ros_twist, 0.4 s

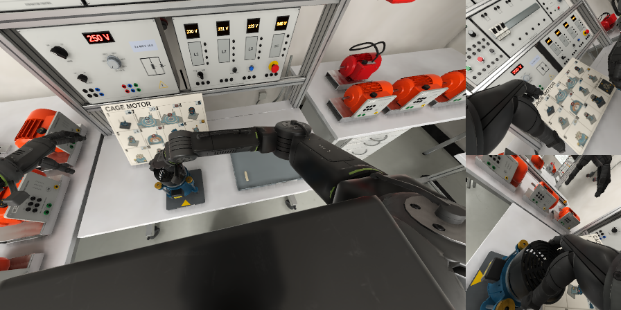R 388 163 211, 4 -1 -100, 35 94 1, 81, tips 13 -12 101, 17 95 100, 3 93 104, -11 90 102, -23 88 86. L 429 382 337, 38 -18 -91, -82 38 -42, 81, tips 13 10 103, 18 -89 104, 3 -90 105, -11 -90 102, -24 -88 86. Base. Camera 118 -11 721, 49 -10 -87, -20 -98 0

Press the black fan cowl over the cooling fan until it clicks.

right_twist: {linear: {x: 0.001, y: -0.002, z: -0.009}, angular: {x: 0.00, y: 0.00, z: 0.00}}
right_gripper: {position: 0.079}
right_thumb: {thumb_x: 0.000, thumb_y: 0.000, thumb_z: 0.000}
right_index: {index_x: 0.000, index_y: 0.000, index_z: 0.000}
right_middle: {middle_x: 0.000, middle_y: 0.000, middle_z: 0.000}
right_ring: {ring_x: 0.000, ring_y: 0.000, ring_z: 0.000}
right_little: {little_x: 0.000, little_y: 0.000, little_z: 0.000}
left_twist: {linear: {x: 0.000, y: 0.000, z: 0.000}, angular: {x: 0.00, y: 0.00, z: 0.00}}
left_gripper: {position: 0.081}
left_thumb: {thumb_x: 0.000, thumb_y: 0.000, thumb_z: 0.000}
left_index: {index_x: 0.000, index_y: 0.000, index_z: 0.000}
left_middle: {middle_x: 0.000, middle_y: 0.000, middle_z: 0.000}
left_ring: {ring_x: 0.000, ring_y: 0.000, ring_z: 0.000}
left_little: {little_x: 0.000, little_y: 0.000, little_z: 0.000}
cmd_vel: {linear: {x: 0.000, y: 0.000}, angular: {z: 0.000}}
